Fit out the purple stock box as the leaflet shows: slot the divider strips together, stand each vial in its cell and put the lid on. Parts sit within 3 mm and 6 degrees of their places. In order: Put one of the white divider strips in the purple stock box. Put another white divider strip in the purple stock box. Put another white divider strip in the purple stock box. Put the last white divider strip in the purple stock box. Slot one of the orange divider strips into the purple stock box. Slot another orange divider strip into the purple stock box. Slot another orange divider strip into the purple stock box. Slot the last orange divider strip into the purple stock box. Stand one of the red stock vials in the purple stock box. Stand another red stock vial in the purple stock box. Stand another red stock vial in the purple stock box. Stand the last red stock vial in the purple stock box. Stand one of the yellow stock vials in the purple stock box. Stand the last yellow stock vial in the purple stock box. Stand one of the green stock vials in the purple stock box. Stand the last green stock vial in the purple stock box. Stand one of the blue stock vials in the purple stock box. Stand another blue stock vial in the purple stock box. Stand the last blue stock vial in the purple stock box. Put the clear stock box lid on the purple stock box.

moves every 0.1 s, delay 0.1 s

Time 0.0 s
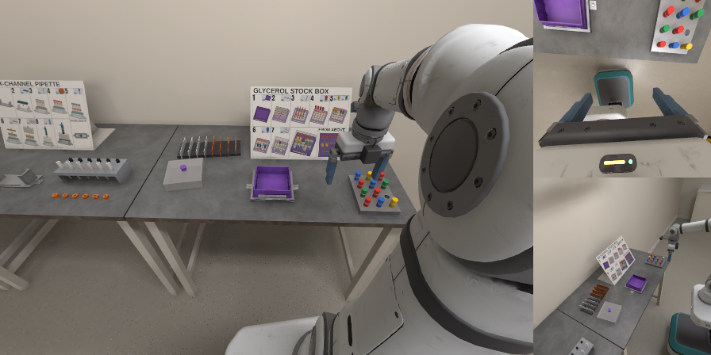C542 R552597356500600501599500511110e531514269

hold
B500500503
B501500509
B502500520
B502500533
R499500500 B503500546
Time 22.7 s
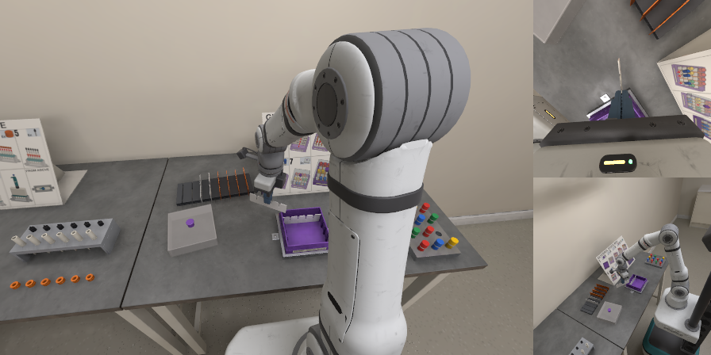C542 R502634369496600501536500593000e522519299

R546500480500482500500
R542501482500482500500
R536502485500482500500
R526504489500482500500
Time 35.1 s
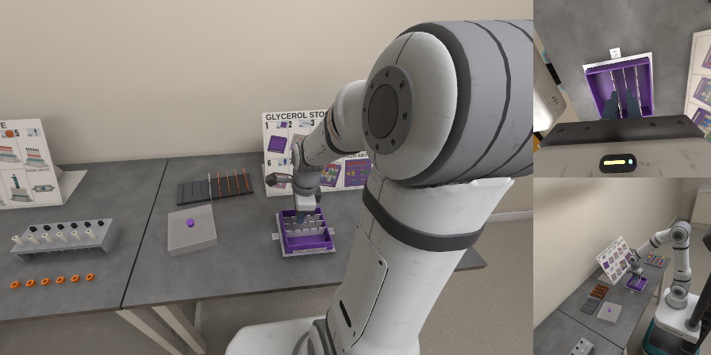C542 R521636357500600500503500600014e529515288

R459500526500519500500
R459501526500519500500
R459501526500519500500
R459500526500519501500
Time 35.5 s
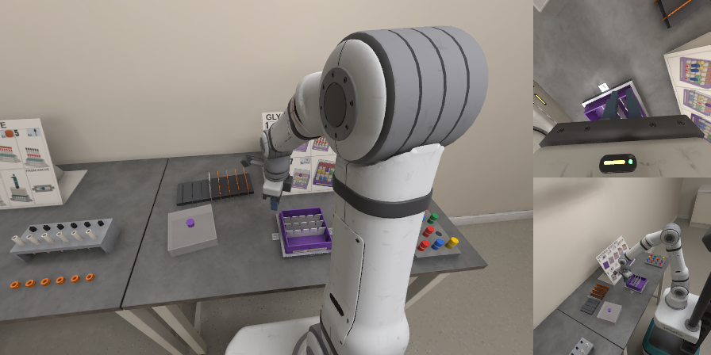C542 R503635368501600500532500595014e522518299

R459500526500519501500
R459500525501519500500
R458501525501518500500
R459500526500518501500
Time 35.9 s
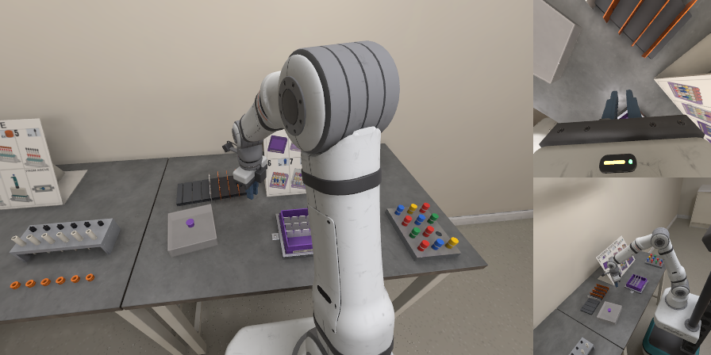C542 R485635379501600500557500582014e514524309

R459500526500519501500
R459500525500519500500
R459501525500519500500
R460501526501519500500
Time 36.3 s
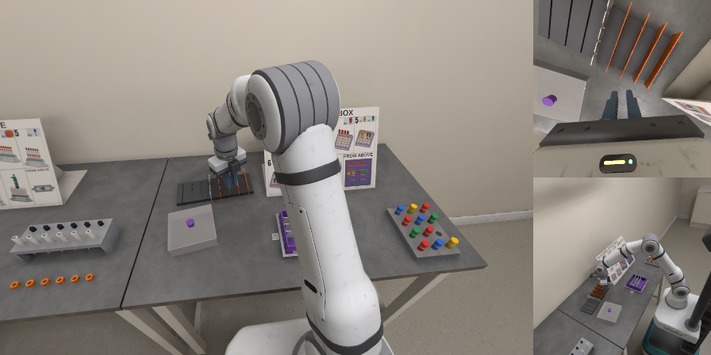C542 R467635391500600500578500563014e504532320

R460503525501519500500
R463507522500518501500
R474514516500518501500
R486517509501518500500
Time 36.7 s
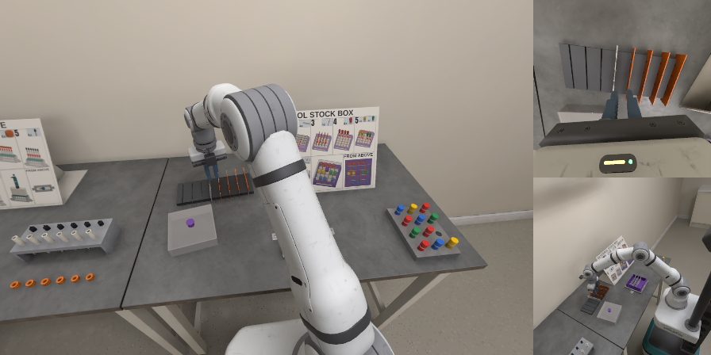C542 R450636402500600500592500538014e495543329

R494511503501511500500
hold
hold
hold
